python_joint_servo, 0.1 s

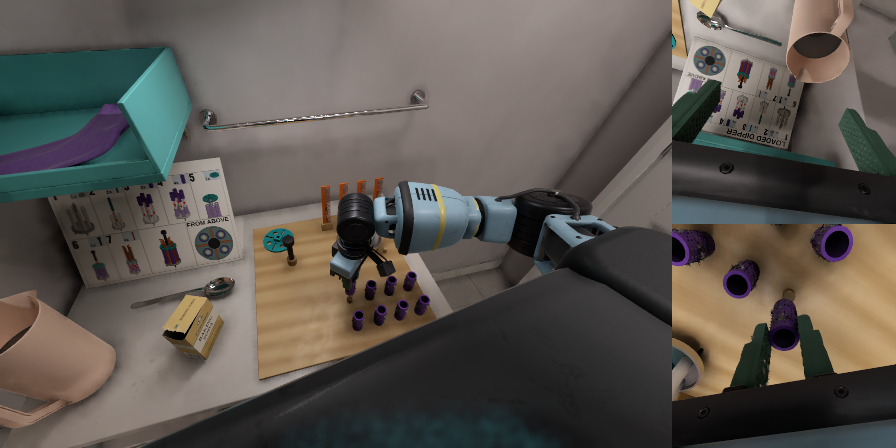R joints 71 43 -82 109 67 -86 29, 401 -192 101, 1 0 -100, -59 81 -1, 26. L joints 95 76 -52 131 -88 103 -127, 355 348 431, 42 0 -91, 0 100 0, 110. Torso joints 515. Base. Camera 90 -30 642, 65 -26 -71, -37 -93 0
right.servo_j([1.235, 0.747, -1.426, 1.895, 1.170, -1.505, 0.501])
right.gripper.move(0.026)
left.servo_j([1.667, 1.324, -0.906, 2.281, -1.529, 1.793, -2.217])
left.gripper.move(0.110)
torso.move(0.515)
base.move(0.000, 0.000, 0.000)

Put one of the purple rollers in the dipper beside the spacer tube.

right.servo_j([1.312, 0.749, -1.397, 1.834, 1.254, -1.547, 0.430])
right.gripper.move(0.021)
left.servo_j([1.667, 1.322, -0.907, 2.280, -1.530, 1.794, -2.217])
